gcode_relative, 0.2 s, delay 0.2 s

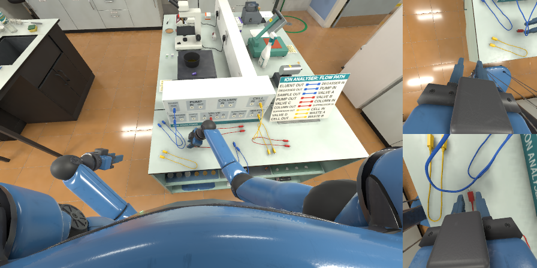R 509 32 845, 6 47 -88, 99 -13 0, 28. L 377 359 1027, 47 -14 -87, -29 -96 0, 30. Base. Camera 97 -5 1670, 50 -4 -87, -8 -100 0

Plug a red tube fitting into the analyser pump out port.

T1 G91 G1 X0.3 Y0.5 Z-6.2
